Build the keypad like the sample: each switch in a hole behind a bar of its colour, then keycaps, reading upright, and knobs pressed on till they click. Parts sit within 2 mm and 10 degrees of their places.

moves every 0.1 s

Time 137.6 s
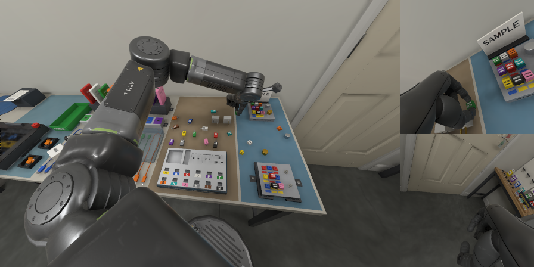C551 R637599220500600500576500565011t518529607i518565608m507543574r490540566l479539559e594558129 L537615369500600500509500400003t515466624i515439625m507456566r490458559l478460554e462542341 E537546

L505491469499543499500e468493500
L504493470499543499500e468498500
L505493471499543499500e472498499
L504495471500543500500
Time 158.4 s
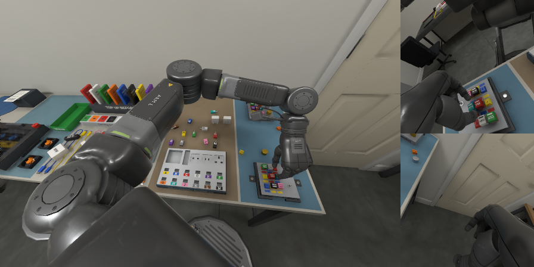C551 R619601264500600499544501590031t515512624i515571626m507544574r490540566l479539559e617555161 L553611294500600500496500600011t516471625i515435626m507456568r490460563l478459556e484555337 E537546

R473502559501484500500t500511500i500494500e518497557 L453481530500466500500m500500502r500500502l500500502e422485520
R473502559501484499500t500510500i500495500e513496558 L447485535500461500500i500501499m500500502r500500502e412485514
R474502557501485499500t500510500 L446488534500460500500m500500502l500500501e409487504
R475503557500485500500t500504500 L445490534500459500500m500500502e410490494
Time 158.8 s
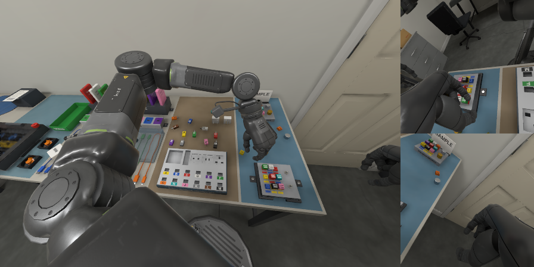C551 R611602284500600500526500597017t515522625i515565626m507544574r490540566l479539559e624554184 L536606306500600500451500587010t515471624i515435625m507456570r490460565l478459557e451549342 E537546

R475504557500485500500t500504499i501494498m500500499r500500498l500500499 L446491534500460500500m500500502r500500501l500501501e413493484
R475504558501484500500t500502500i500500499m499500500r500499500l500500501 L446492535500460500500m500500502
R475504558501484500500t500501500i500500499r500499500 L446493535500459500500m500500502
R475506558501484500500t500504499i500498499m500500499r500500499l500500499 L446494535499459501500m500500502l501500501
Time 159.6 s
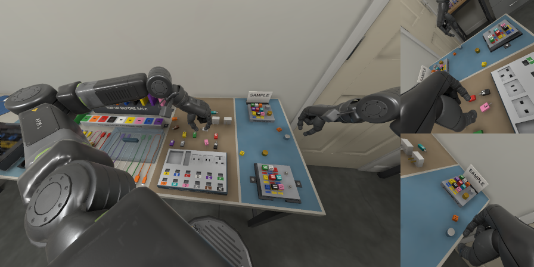C551 R592608331500600499483501599007t516529623i516559624m506544571r490540563l479539557e615559231 L494602334500600500400500493010t515471624i515435625m507457574r490460566l479460559e394555317 E537546

R479511550501487500500t499498501i499505501m500500503r500501503l500500503e466510551 L447495534500459500500e467522458
R484512539501490500500t499499501i499506501m500499504r500500502 L448495533500460500500
R489511529501492499500 L448494534500459501500l501500500
R494513515m500500502r500500502 L448496532500461501500
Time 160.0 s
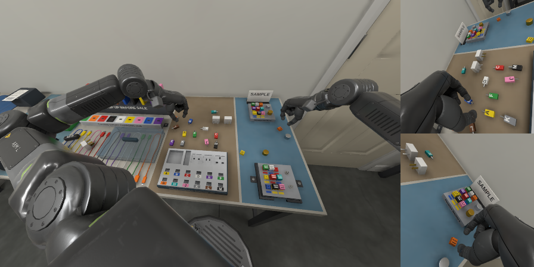C551 R584613349500600499467501594010t515528624i515564625m506543574r490540564l479539559e602563248 L470600350501600500424500435010t515471624i515435625m507457574r490460566l479461560e383562300 E537546

R498511507501498500500 L452496531500463501500
R501506501 L460497525500469501500e495506487
L471497519500477501500e498506494
L485498510500488501500e499504498
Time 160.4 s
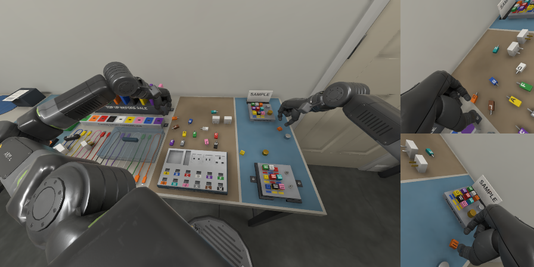C551 R584616350500600500466500594010t515529624i515564625m506543575r490540566l479539560e600565251 L455599360501600499455500411010t515471624i515435625m507457574r490460566l479461560e380565294 E537546

R500499499
L500499499
hold
L501498498501500500500
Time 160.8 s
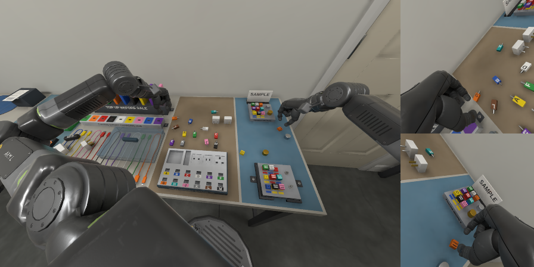C551 R584616350500600500466500594010t515529624i515564625m506543575r490540566l479539560e600565251 L455599360500600500456500410010t515471624i515435625m507457574r490460566l479461560e380565294 E537546

hold
L500499499
hold
L500499499
hold
R501499497 L501498497
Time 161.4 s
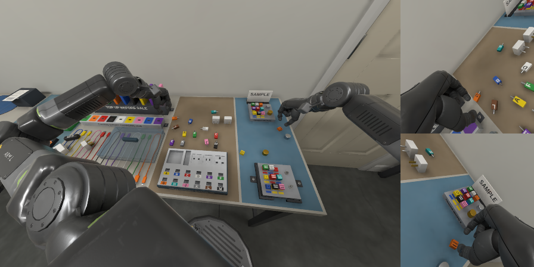C551 R584616350500600500466500594010t515529624i515564625m506543575r490540566l479539560e600565251 L455599360500600500456500410010t515471624i515435625m507457574r490460566l479461560e380565294 E537546

R502499497 L502498497
hold
hold
hold
R499497499
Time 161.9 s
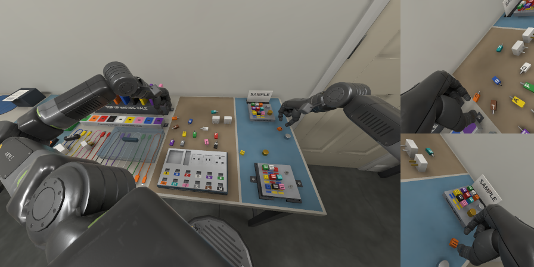C551 R585616350500600500466500594010t515529624i515564625m506543575r490540566l479539560e600565250 L455599360500600500456500410010t515471624i515435625m507457574r490460566l479461560e380565294 E537546

hold
R500507499
R500519499
R500524498
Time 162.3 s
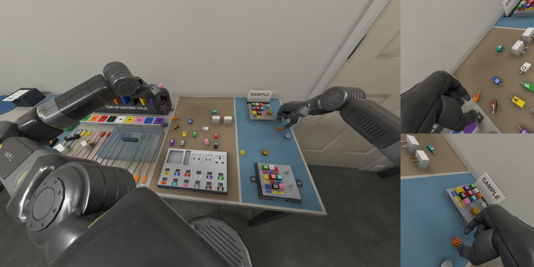C551 R584619350500600500466500594010t515529624i515564625m506543575r490540566l479539560e600567250 L455599360500600500456500410010t515471624i515435625m507457574r490460566l479461560e380565294 E537546

R501519499
R501512499
R500508499
hold
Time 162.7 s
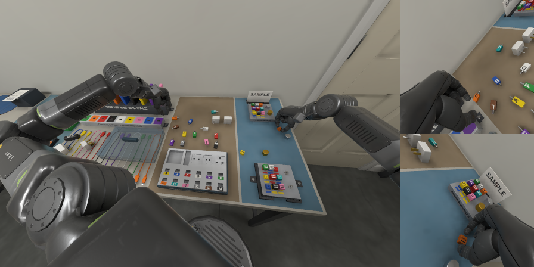C551 R584626350500600500466500594010t515529624i515564625m506543575r490540566l479539560e599571250 L455599360500600500456500410010t515471624i515435625m507457574r490460566l479461560e380565294 E537546

hold
hold
Rt500503500i500498500
Rt500505500i500495500
hold
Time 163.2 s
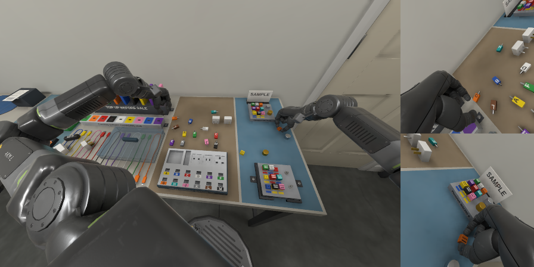C551 R584626350500600500466500594007t515531624i515563625m506543575r490540566l479539560e599571250 L455599360500600500456500410010t515471624i515435625m507457574r490460566l479461560e380565294 E537546

Rt500504500i500495500
Rt500501500i500499500
Rt501505498i501495498m500500498r500500499l500500499
Ri501494498m500500497r500500497l500500497
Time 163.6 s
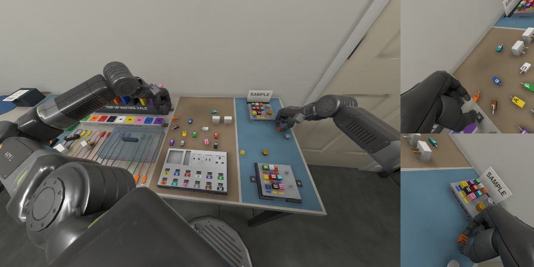C551 R584626350500600500466500594004t515533624i516560625m506543574r490540566l479539559e599571250 L455599360500600500456500410010t515471624i515435625m507457574r490460566l479461560e380565294 E537546

Rt501507498i501493498
Rm500500497r500500497
Rm500500497r500500497l501501498
Rm500500497l501501498
Rm500500497r500501498l500501498
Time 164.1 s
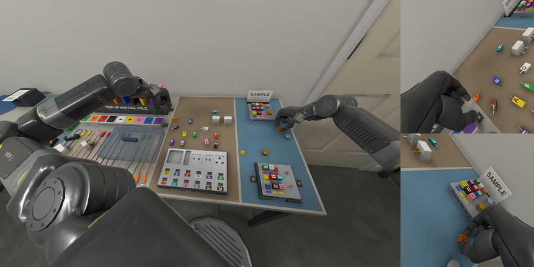C551 R584626350500600500466500594004t515533624i516559625m506544569r490540561l479540555e599571250 L455599360500600500456500410010t515471624i515435625m507457574r490460566l479461560e380565294 E537546

hold
Rm500500497r500501498l500500498
R500498499
R500497499
R500494498
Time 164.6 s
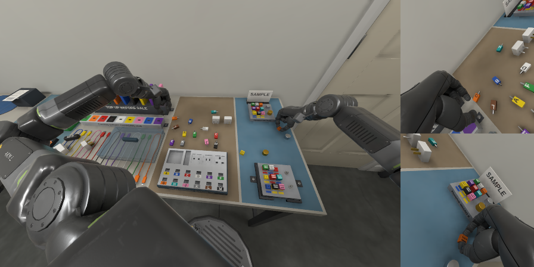C551 R584626350500600500466500594004t515533624i516559625m507544566r490541559l479540553e599571250 L455599360500600500456500410010t515471624i515435625m507457574r490460566l479461560e380565294 E537546

R500490497
R497484492500502500500e510488493
R492479482500505500500e519483485
R486477468500508500500e527479474
